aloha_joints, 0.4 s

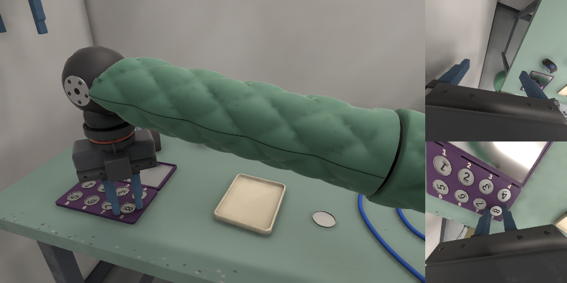R joints 52 28 -80 119 56 -98 49, 545 23 820, 0 0 -100, 58 -81 0, 25. L joints 120 -24 133 100 64 59 122, 792 399 1060, 0 0 -100, 0 -100 0, 110. Torso joints 738. Camera 245 -208 1131, 84 23 -49, 25 -97 -1
[2.095, -0.419, 2.324, 1.743, 1.126, 1.024, 2.126, 1.00, 0.902, 0.497, -1.388, 2.076, 0.973, -1.706, 0.860, 0.23, 0.738]

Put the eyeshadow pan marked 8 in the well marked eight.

[2.095, -0.419, 2.324, 1.743, 1.126, 1.024, 2.126, 1.00, 0.901, 0.498, -1.388, 2.075, 0.973, -1.704, 0.858, 0.37, 0.738]
